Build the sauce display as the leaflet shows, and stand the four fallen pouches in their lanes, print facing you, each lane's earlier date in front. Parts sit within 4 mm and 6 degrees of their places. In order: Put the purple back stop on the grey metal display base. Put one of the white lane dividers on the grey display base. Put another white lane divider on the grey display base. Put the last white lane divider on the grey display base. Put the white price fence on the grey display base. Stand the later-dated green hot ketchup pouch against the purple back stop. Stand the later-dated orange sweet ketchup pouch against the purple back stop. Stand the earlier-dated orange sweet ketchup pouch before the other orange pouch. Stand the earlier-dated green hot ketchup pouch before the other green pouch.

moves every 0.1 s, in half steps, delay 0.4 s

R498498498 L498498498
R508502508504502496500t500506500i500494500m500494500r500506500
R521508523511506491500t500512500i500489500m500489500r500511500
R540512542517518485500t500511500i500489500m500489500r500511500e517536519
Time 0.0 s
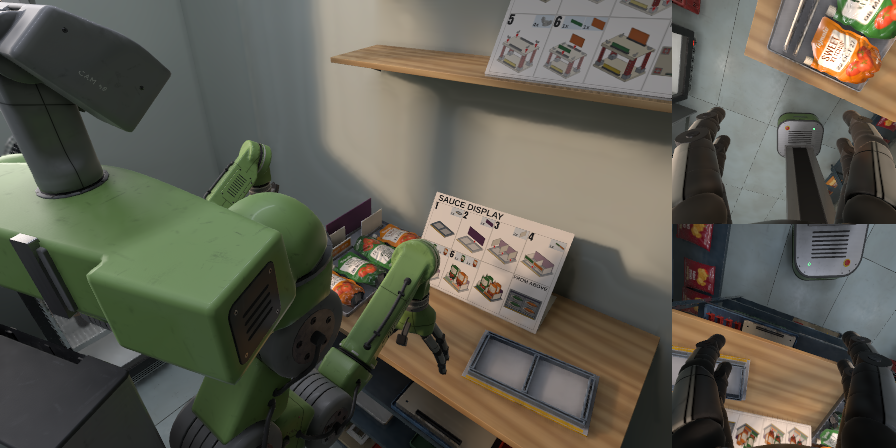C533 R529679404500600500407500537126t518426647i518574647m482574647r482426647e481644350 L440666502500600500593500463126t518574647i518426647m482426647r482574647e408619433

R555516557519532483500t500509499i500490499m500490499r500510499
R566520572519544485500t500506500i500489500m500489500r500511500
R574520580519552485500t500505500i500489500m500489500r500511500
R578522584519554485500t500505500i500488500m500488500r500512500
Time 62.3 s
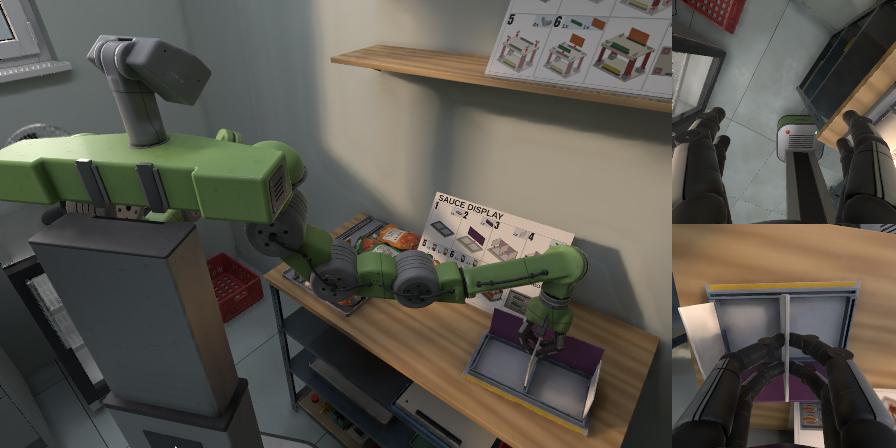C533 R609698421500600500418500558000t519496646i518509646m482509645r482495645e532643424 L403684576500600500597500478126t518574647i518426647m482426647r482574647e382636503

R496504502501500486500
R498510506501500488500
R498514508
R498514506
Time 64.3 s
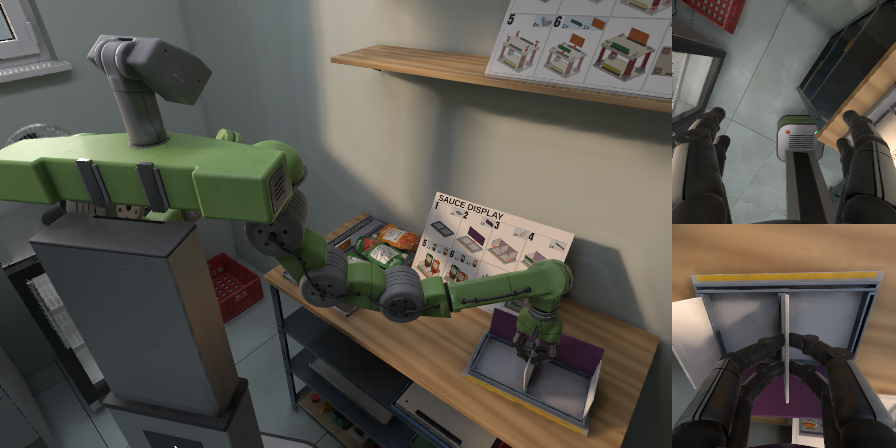C533 R608706422510599505418505557000t518496646i518509646m482509645r482495645e526653423 L403684576500600500598500478126t518574647i518426647m482426647r482574647e382636503

R496506496
R496504496500500500500
R496504496
R496504496
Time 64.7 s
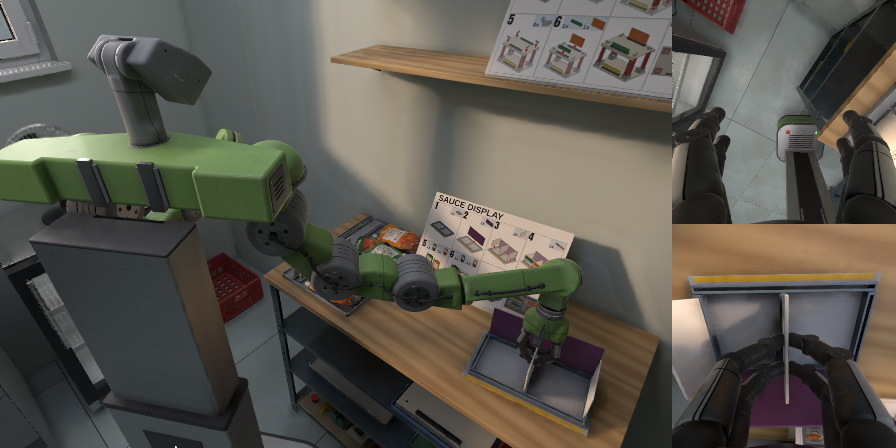C533 R610708423501600500418500557000t518496646i518509646m482509645r482495645e533646424 L403684576500600500598500478126t518574647i518426647m482426647r482574647e382636503

hold
hold
hold
R494506494500502500500t500519488i500473484m500476487r500522487
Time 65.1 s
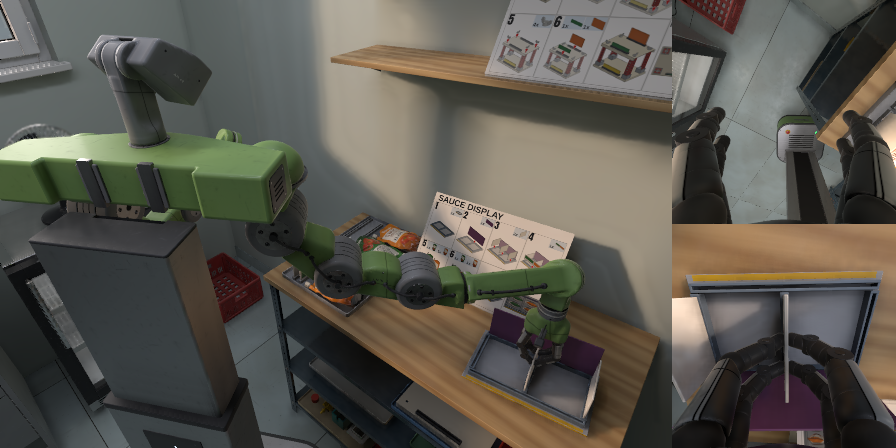C533 R611709423500600500418500557000t518496646i518509646m482509645r482495645e533645424 L403684576500600500597500478126t518574647i518426647m482426647r482574647e382636503

R494508494t500507497i500490496m500491497r500508497
R494506494t500499500i500501500m500501500r500499500
R494504494t500499500i500501500r500499500
Rt500499500i500501500m500501500r500499500
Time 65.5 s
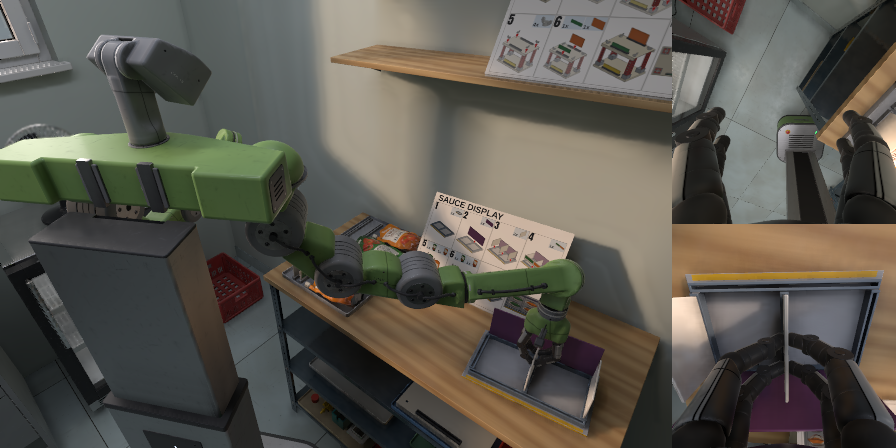C533 R611709423500600500418500557000t518496646i518509646m482509645r482495645e534645424 L403684576500600500597500478126t518574647i518426647m482426647r482574647e382636503

Rt500498500i500502500m500501500r500498500
Rt500493500i500505500m500505500r500494500
R496492500t500485500i500512500m500513500r500487500
R496470500t500486500i500512500m500514500r500486501
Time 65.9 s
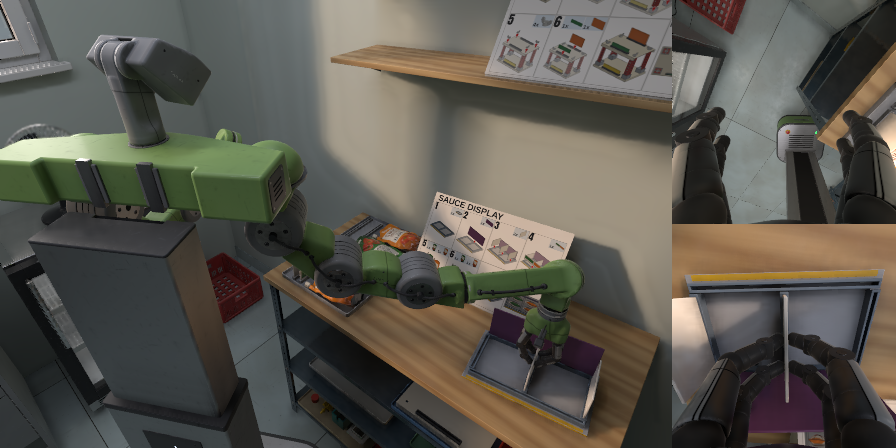C533 R611710423500600500418500558002t518494646i518511646m482511646r482493646e534645424 L402684576500600500597500478126t518574647i518426647m482426647r482574647e382636503

R492448504i500507500m500508501r500489501
R469440520
R442448543498500500500m500499500
R414466566498500496500m500499500
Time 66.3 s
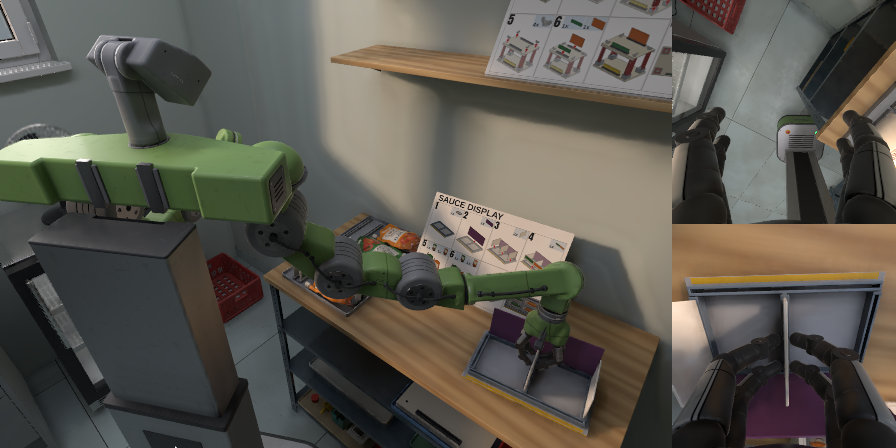C533 R611710422500600500419500558014t518486646i518516646m482516646r482488646e533646424 L403684576500600500597500478126t518574647i518426647m482426647r482574647e382636503

R400482579498500492500
R392494582498502492500
R394498583498502492500
R394502581498502492500
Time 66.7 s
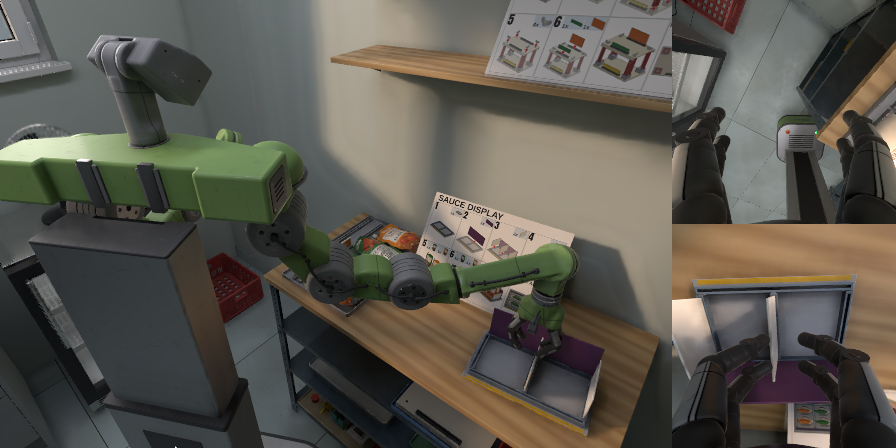C533 R605699427501600499419501558030t518477646i518523646m482524647r482477646e528648427 L403684576500600500597500478126t518574647i518426647m482426647r482574647e382636503

R394502581500504492500
R394500583502504494500
R396500583504502496500
R394500583504502498500
